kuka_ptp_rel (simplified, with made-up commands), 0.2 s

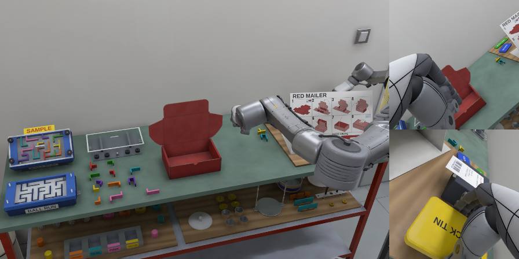R joints -17 66 -5 47 -50 64 72, 309 -734 62, 0 0 -100, 80 60 0, 85, tips 10 -4 134, 25 96 135, 6 97 135, -11 97 131. L joints 73 94 -69 127 116 -32 -20, 558 257 434, 13 -22 -97, -48 84 -26, 0, tips 22 -47 87, 19 -52 134, 7 -47 80, -11 -43 71. Torso joints 918. Base. Camera 206 1419 1274, 35 -75 -57, -90 -43 1

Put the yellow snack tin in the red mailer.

R: PTP_REL {A1 -5.76, A2 1.11, A3 3.11, A4 7.06, A5 1.00, A6 -7.10, A7 8.57}
R: GRIP(69.9)
L: PTP_REL {A1 0.03, A2 -0.17, A3 -0.03, A4 -0.14, A5 -0.09, A6 -0.05, A7 0.07}
